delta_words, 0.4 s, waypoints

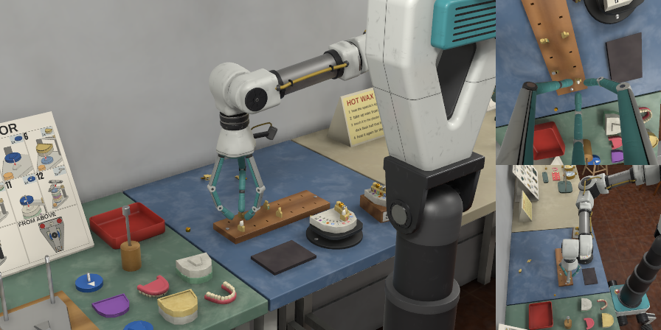R -25 807 1515, 4 100 2, -14 2 -99, 26, tips 0 -20 199, 17 10 199, -17 10 199. Base. Camera 869, 0 42 91, 100 1 0

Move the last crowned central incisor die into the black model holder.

R right 6 down 4 away 4 cw 36 tipleft 2 close 1t500499500i500500500m501500500
